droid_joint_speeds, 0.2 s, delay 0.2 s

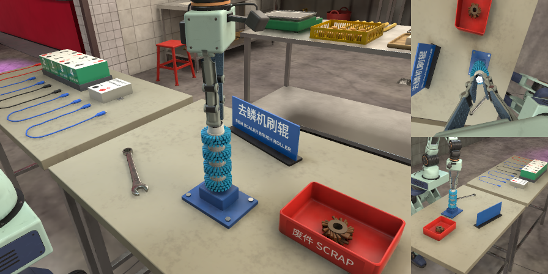R joints 17 12 -15 100 3 69 30, 413 -223 219, -1 0 -100, -89 -46 0, 16. Torso joints 273. Base. Camera 27 -593 468, 60 63 -49, 70 -72 -6

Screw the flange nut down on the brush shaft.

[-0.11, 0.01, -0.12, 0.00, 0.04, 0.00, 1.06, 1.00, 0.000, 0.000, 0.000, 0.00]
